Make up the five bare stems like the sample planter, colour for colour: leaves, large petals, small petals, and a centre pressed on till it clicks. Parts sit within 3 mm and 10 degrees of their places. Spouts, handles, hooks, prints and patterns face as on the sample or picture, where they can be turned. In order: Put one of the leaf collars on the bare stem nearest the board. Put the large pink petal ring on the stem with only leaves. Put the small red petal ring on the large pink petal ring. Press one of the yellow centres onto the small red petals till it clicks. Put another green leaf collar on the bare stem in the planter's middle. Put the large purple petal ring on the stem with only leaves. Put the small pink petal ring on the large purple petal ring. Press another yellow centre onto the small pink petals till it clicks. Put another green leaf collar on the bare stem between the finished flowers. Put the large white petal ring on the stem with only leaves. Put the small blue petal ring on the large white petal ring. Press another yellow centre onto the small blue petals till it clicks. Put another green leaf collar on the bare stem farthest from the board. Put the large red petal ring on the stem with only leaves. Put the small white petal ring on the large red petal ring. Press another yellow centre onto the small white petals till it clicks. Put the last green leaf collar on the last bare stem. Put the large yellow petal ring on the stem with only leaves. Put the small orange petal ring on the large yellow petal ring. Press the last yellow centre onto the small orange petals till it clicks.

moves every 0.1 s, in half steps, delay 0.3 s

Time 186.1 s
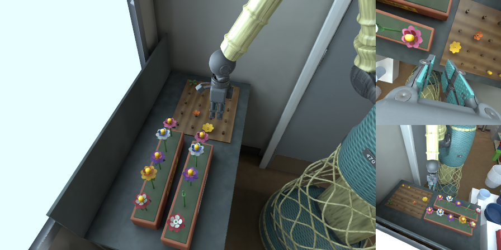C551 R529671408501600498527502596027e590510416

R535536597504502501500
R537536597
R537538597
R535540597
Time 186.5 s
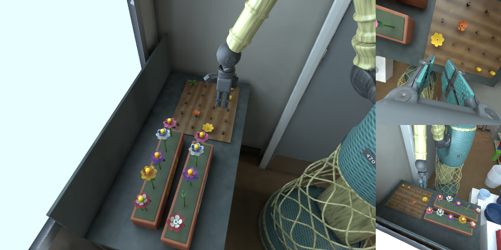C551 R537679430501600498528501596027e590512430

R535546597
R534548592
R532548585
R528548578
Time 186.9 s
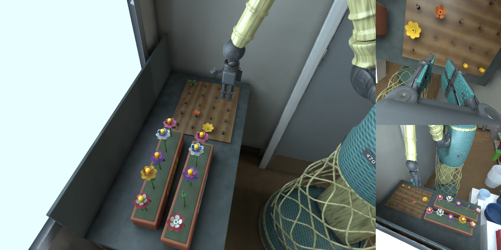C551 R545688451501600499528501596027e590518445

R523548568
R520548557
R516546543
R511542531
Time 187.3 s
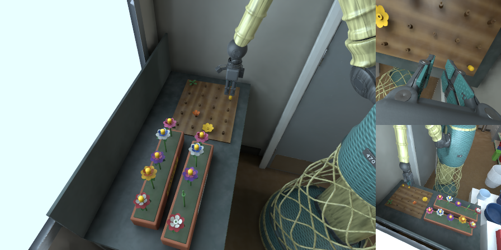C551 R552699468501600499528501596027e589526458

R507532517502500501500
R502522507
R500512500
hold
